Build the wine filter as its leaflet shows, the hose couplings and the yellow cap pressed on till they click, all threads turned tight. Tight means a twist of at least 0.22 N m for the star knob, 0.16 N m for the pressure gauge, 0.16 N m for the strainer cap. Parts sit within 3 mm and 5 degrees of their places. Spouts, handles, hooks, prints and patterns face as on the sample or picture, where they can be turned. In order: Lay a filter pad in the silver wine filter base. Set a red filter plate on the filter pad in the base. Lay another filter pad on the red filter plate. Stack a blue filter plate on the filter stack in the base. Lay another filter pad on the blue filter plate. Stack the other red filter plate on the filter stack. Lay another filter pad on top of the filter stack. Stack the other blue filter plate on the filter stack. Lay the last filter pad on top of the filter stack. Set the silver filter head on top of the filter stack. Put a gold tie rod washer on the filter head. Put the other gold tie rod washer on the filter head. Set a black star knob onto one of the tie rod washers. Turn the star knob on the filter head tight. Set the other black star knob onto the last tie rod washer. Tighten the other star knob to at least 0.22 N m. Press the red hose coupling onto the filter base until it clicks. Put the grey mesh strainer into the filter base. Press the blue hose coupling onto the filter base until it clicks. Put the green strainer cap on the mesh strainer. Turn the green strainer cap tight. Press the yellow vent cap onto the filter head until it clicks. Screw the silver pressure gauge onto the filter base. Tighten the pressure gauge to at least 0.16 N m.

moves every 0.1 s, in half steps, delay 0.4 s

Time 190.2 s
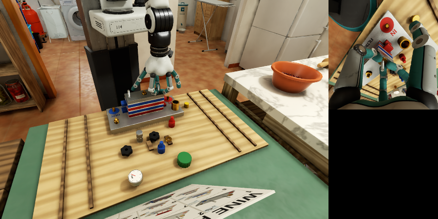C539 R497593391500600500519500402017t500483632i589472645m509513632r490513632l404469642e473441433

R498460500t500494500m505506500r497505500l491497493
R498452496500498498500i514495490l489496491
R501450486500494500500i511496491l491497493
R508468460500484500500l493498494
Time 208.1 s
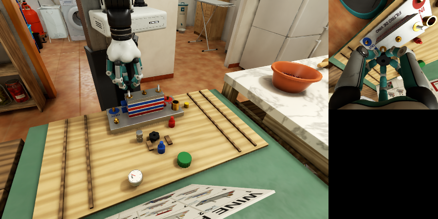C539 R470577381500600499538499407031t500477646i522492646m514520646r486519646l477492646e456433440

R498502502
R498506500
R498510500
R498512502
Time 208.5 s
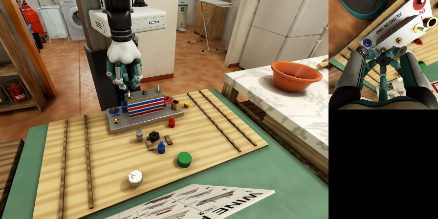C539 R470578381500600500538500407031t500477646i522492646m514520646r486519646l477492646e456433439

R498510502
R498508500
R498504500
hold
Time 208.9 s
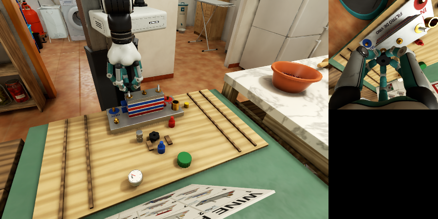C539 R470580381500600500538500407031t500477646i522492646m514520646r486519646l477492646e456434438

hold
R498498502498482500500
R498500502498464500500
R498500502500444500500
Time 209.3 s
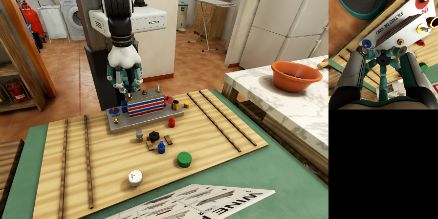C539 R470582381500600500538500407031t500477646i522492646m514520646r486519646l477492646e457435436

R500502502500426500500i482508490m490482490l519506490
R500502500500412500500
R498502502500400500500
R498502502500396500500
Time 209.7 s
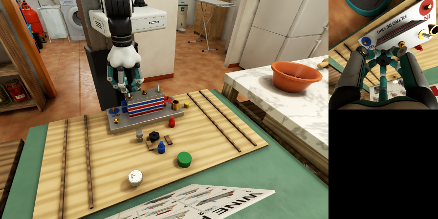C539 R470582381500600500554500416031t500477646i522492646m514520646r486519646l477492646e457435436

R498502502500396500500
R500502500500394500500
R500502500500394500500
R500502502498394500500
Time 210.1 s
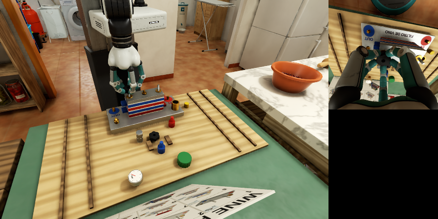C539 R470583381500600500596500471031t500477646i522493646m515519646r486519646l477493646e457435436

R498502502498396500500
R498502502500396500500
R500504502500400500500
R500502502500414500500
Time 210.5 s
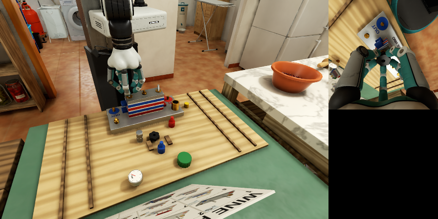C539 R470584381500600500588500548031t500477646i522492646m515519646r486519646l477493646e457436435

R498502502500430500500
R498506502500458500500
R500510502500484500500
hold
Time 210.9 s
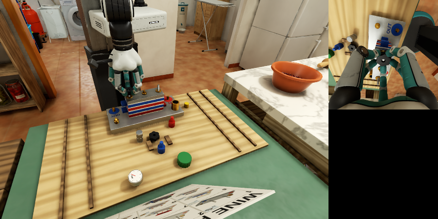C539 R470585381500600500537500593031t500477646i522492646m515519646r486519646l477493646e457436434

hold
hold
R500504502500516500500t500514493i483507490m489484490r511484490l517504491
R500504502500534500500t500513494i484507491m490485491r510485491l516503492
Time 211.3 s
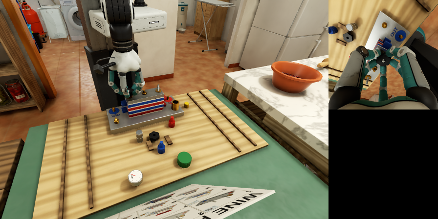C539 R470586381500600500503500600031t500477646i522492646m515519646r486519646l477493645e458437433

R498504502500546500500m490486492r509485492
R498504502500554500500t500512494i485507492l515503493
R500504502500562498500r508486492
R500504502500568498500m491487492l514503493
R500504502500584500500i486507492
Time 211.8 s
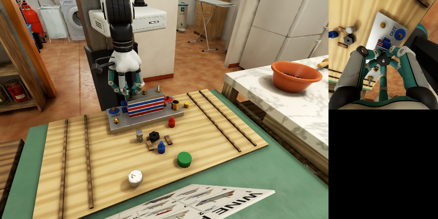C539 R470586381500600500515500599031t500477646i522492646m515519646r487519646l477493645e458437433

R500504502500598500500t500512495r508486493
R500504502500606500500i486507493m491487493r508487493
R500504502500608498500
R500504502500606498500
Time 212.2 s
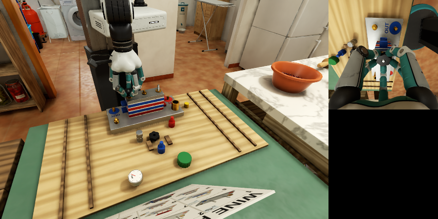C539 R470586381500600500556500583031t500477646i522492646m515519646r487519646l477492646e458437433

R500504502500606500500
R500504502502608500500
R500504502500608498500
R500504502500608498500
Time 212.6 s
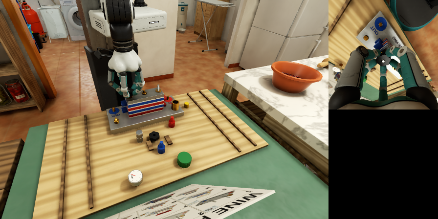C539 R470586381500600499598500521031t500476647i522492646m515519646r486519646l477492646e458437433

R500504502500608500500
R500504502500608500500
R500504502500606498500
R500504502500606498500
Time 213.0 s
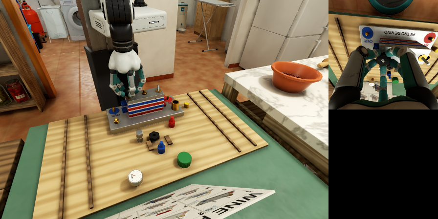C539 R470586381500600500589500454031t500476647i522492646m514519646r486519646l477492646e458437433

R500504502500608500500
R500504502500608500500
R500504502500608500500
R498504502500608500500
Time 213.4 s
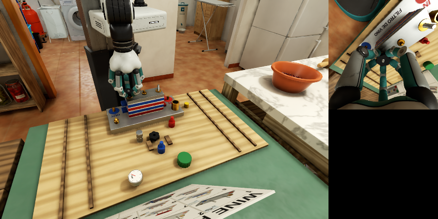C539 R470586381500600500519500402031t500477647i522492646m514519646r486519646l477492646e458437433

R498504502500608500500
R500504502498608500500
R498504502498608500500
R498504502500606498500
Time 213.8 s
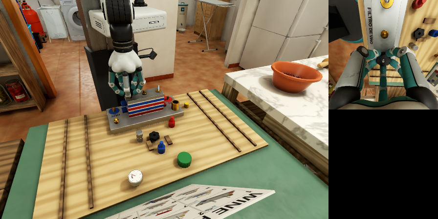C539 R470586381500600500443500418032t500477646i522493646m514520646r486519646l477492646e458437433

R498504502500606498500
R498504502500606500500
R500504502500592500500
R500504502500576500500
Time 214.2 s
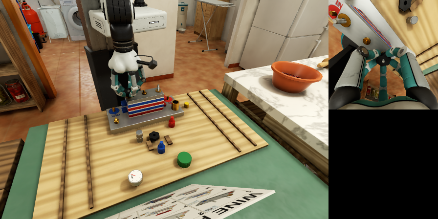C539 R470586381500600500401500484032t500477646i522493646m514520646r486519646l477492646e458437433

R498504502500566500500
R498504502500560500500
R500504502500552500500
R500504504500542500500
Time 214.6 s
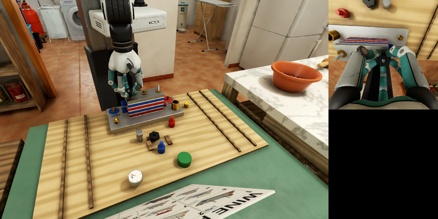C539 R470586381500600500416500555032t500477646i522493646m514520646r486520646l477492645e458437433

R498504504500526500500
hold
hold
Rt500509495i489505494m494489494r506489494l511503495
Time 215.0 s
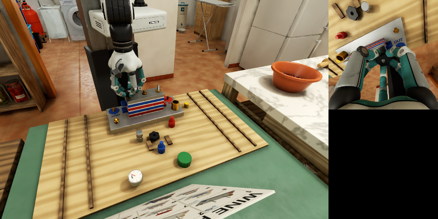C539 R470586381500600500448500585032t500477646i522493646m514520646r486520646l477492645e458437433

R500504502502500500500t500504498i496502498m497496498r503496498l504501498
Rt500499500i501500500m500501500r500501500l499500500
R498504502500498500500
R498504504500486500500t500499500m500500499r499500500
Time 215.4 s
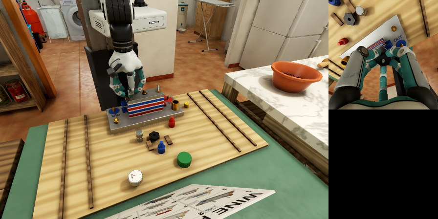C539 R470586381500600499457500590032t500477647i522493646m515520646r486519646l477492645e458437433

R498502502500472500500t500499500i501500500m501500500r499500500l499499500
R500500502500460500500t500498500i502499500m502502500r498502500l498499500
R500500502500452500500t500497500i503499500m502503500r498503500l497499500
R498498502500446498500m501502500r499502500l498499500
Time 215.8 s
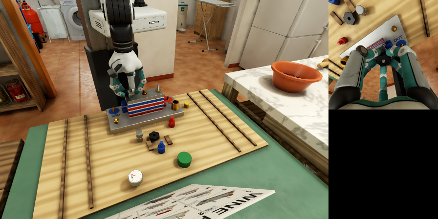C539 R470586381500600500455500589035t500475647i524492646m515521646r486521646l476492646e458437433

R498498500500442498500t500499500i501499500m501500500l500500499
R498498500500426500500t500499500l500501500
R498498502500408500500l499500501
R498498502500398500500m500501500r499501500
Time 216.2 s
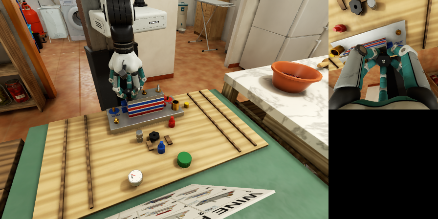C539 R470587381500600500429500570041t500472647i527491646m517523646r483523646l474491646e458437432

R498498502500396500500
R500500500500396500500i501500500
R498500500500396500500
R498498502500394500500
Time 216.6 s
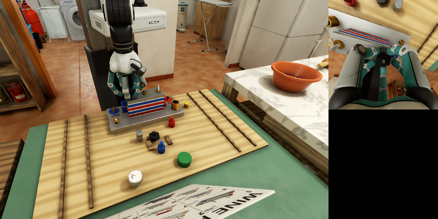C539 R470587381500600500401500517042t500471647i527491646m518523646r483523647l473491646e458437433

R498498502500394500500
R498498502500396500500
R498498500500396500500
R498498500500394500500
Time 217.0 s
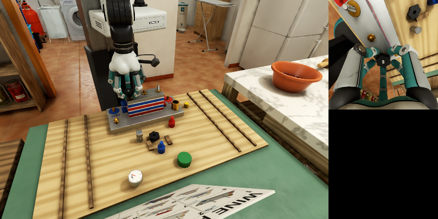C539 R470587381500600500419500441043t500471647i528491646m518524646r483524647l472491646e458437432

R498500502500394500500
R498500502500396500500
R500498502500396500500
R500498500500394500500
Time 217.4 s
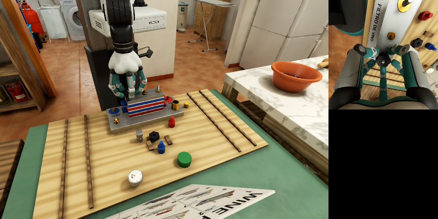C539 R470587381500600500486500401043t500471647i528491646m518524646r483524647l472491646e458437433

R498498502500394500500
R498498502500396500500
R498498502500396500500
R498500500500396500500
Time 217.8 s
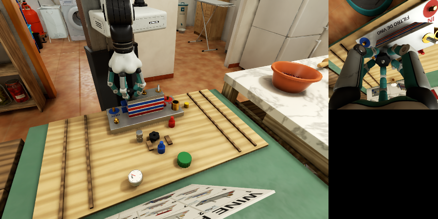C539 R470587381500600500561500421043t500471647i528491646m518524646r483524647l472491646e458437433

R498500500500394500500
R498498502500394500500
R498498502500396500500
R500498502500398500500
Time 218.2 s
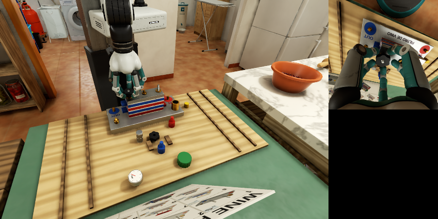C539 R470587381500600500599500489043t500471647i528491646m518524646r483524647l472491646e458437433

R500498502500402500500
R498498502498416500500
R498500502498434500500
R498500502500444500500
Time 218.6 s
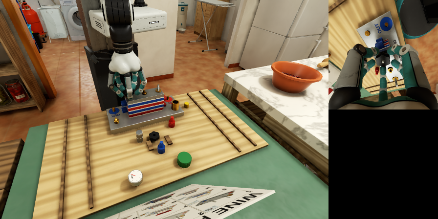C539 R470587381500600500577500563043t500471647i528491646m518524646r483524647l472491646e458437432

R498498500500448500500
R498498500500454500500
R498498502500464500500
R498498502500480500500
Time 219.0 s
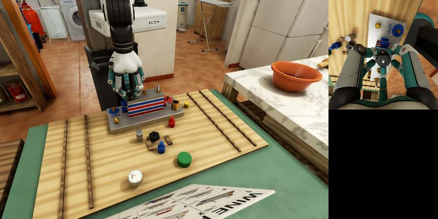C539 R470587381500600500529500596043t500471647i528491646m518524646r483524647l472491646e458437433

hold
hold
R500498500500500500500t500502500i499500500m499499500r501499500l501500500
R500498500500498500500t500506500i496501500m498497500r503496500l504501500
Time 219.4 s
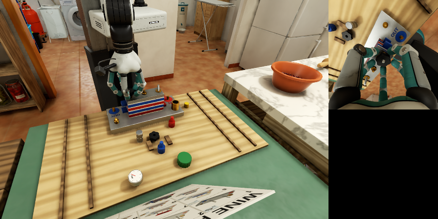C539 R470587381500600500498500600043t500471647i528491646m518524646r483524647l472491646e458437433

R498500502
R498500502500502500500t500506500i496502500m498497500r503496500l504502500
R498498502500516500500t500500499i496502500m497497500r503496500l505502500
R498498504500532500500i501500500m500501500r500499500
R498500504500544500500t500503499i499501500m499499500r501498499l501500500
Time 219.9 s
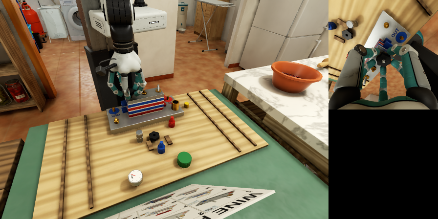C539 R470587381500600500496500600040t500473647i527491646m517523646r483523647l473491646e458437433

R498500502500550500500t500509497i493503496m496495497r504494496l506502496
R498500502500554500500t500512496i487505494m493490495r507490495l512503494
R498500502500560498500t500514494i483506491m491487492r509487492l516503491
R498498502500576498500i484506492
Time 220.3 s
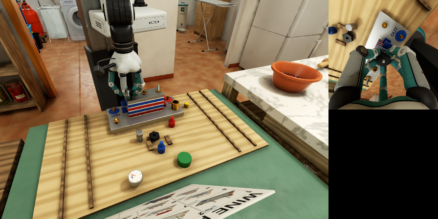C539 R470587381500600500508500600035t500474647i525491647m516521647r486520647l477493647e458437433

R498498504500592500500l516502492
R498498504500600500500
R498498504500604500500
R498498504500606500500
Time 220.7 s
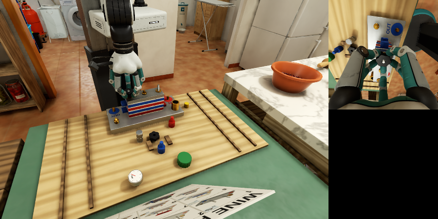C539 R470587381500600500547500588032t500476647i524492646m514520646r487519646l478494646e458437432

R500498504500606500500
R500498504502606498500
R500498504502604498500
R500498504500604500500m494487494l516501492
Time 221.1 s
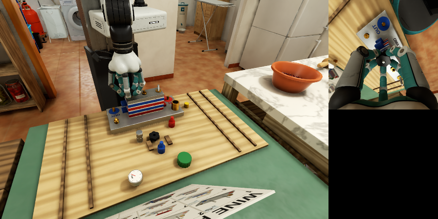C539 R470587381500600499594500533031t500476647i523492646m514520646r487519646l478494646e458437433

R500498504500606500500
R500498504500606498500
R500498504500606500500
R502498502500604500500
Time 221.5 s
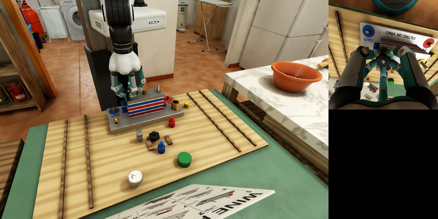C539 R470587381500600500589500455031t500476647i523492646m513520646r486519646l478494646e458437432

R502498502500604500500
R500498502500606498500r510487493l517500492
R502498502498606498500
R502498502498606500500
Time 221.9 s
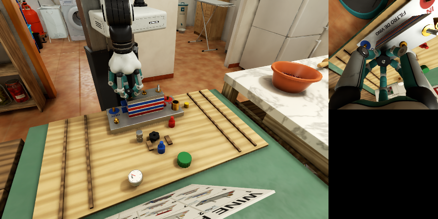C539 R470587381500600500530500405031t500477647i523492646m514520646r486519646l478494646e458437432

R502498502500604500500
R500498500500604500500
R500498500500606500500
R500498500500606500500
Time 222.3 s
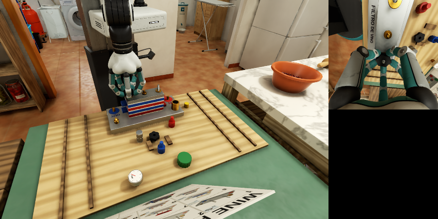C539 R470587381500600500452500412032t500477647i523492646m514520646r486519646l478494646e458437432

R500498500498604500500
R500498500498602500500
R500498500500598498500
R498498500500584498500
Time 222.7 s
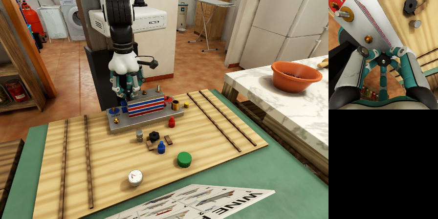C539 R470587381500600500404500473031t500477647i523492646m514520646r487519647l478494646e458437432

R498498500500568500500
R498498500500556500500
R498498502500552500500
R498498502500546500500
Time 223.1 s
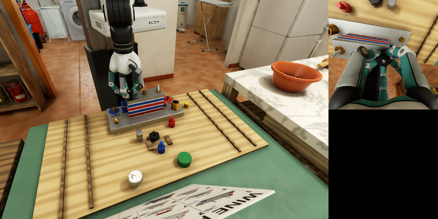C539 R470587381500600500412500548031t500477647i524492646m514520646r487519647l478494646e458437432

R498498502500536500500r509488492l517499492
R498498502500520500500
hold
hold
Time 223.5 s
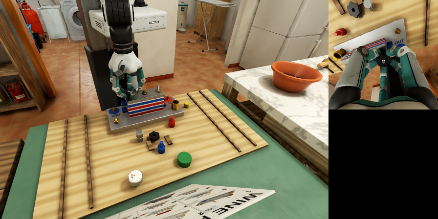C539 R470587381500600500443500582031t500477647i524492646m514520646r487519647l478494646e458437432

Rt500510496i488504495m495490495r506491495l512500495
R498498502500498500500t500503498i496502498m498496498r502497498l504500498
Rt500499500i500500499m500501500r500501500l499500500
R498498500500498500500i501500500
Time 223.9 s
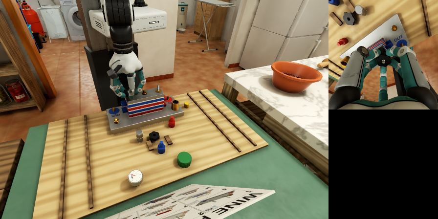C539 R470587381500600500458500591031t500476647i524492646m514520646r487519646l478493646e458437432

R498498500500486500500m501501500r500501500
R498500502500472500500t500499500i501500500r500501500l500499500
R498500502500460500500t500497500i502499500m502502500r499502500l498499500
R498498502500450500500t500496499i503499499m503503499r498504499l496499499
R498498500500446500500i503499500m502502500r498503500
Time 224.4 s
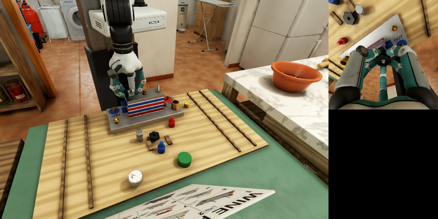C539 R470587381500600500457500590035t500474647i525492646m514522646r486520647l476493647e458437432

R498498500500442500500i501500500l498499500
R500498502500424500500m500499501
R500498502500408500500r499500500
R498498502500400500500m500499500
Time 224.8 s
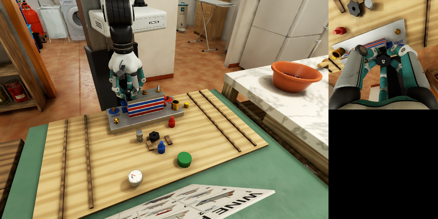C539 R470587381500600500433500574040t500472647i527491646m516523646r485522646l475492646e458437432

R498500502500396500500
R498500502500394500500
R498498500500394500500
R498498500500396500500
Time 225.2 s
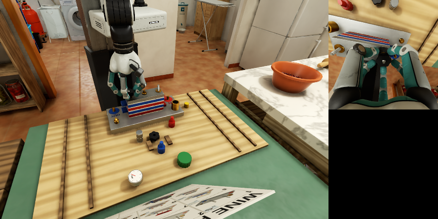C539 R470587381500600500403500526043t500470647i528491646m517524647r483524647l472491646e458437432

R498498502500396500500
R498498502500396500500
R498498500500394500500
R498498500500394500500
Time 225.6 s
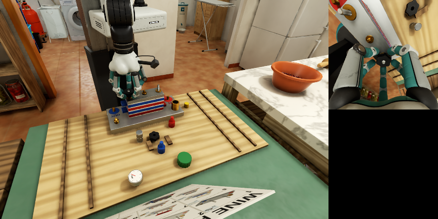C539 R470587381500600500414500449043t500470647i528491646m517523646r483524646l472491646e458437432

R498498502500396500500
R498498502500396500500
R500500502500394500500
R500500502500394500500
